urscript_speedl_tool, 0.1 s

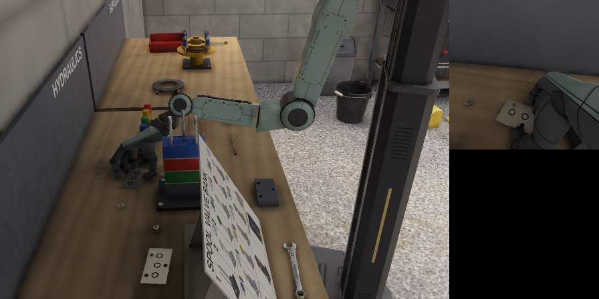R -268 728 1083, -8 87 -49, -99 0 15, 34, tips 21 19 134, 21 93 135, 8 53 89, -13 49 80. Base. Camera 733, 0 50 87, 100 -1 0

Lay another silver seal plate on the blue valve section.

speedl(in_tool([0.000, 0.000, 0.000, 0.00, 0.00, 0.00]), a=5)
rq_move(179)
set_thumb([0.000, 0.000, 0.000])
set_index([0.000, 0.000, 0.000])
set_middle([0.000, 0.000, 0.000])
set_ring([0.000, 0.000, 0.000])
set_base([0.000, 0.000, 0.00])
